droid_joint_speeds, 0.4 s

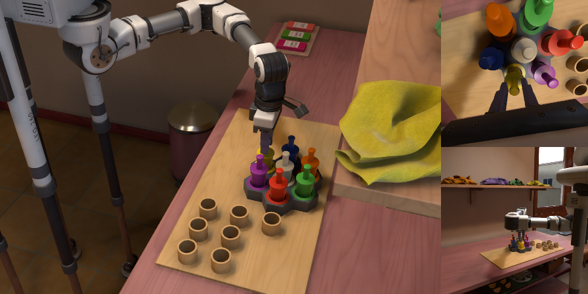R joints -60 91 88 113 89 91 126, 695 25 114, 1 0 -100, 1 -100 0, 28. Torso joints 663. Base. Camera 895 -938 888, -25 74 -62, 95 32 0

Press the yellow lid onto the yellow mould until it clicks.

[-0.19, 0.18, -0.31, 0.36, -0.32, 0.15, -0.21, 0.38, 0.000, 0.000, 0.000, 0.000]
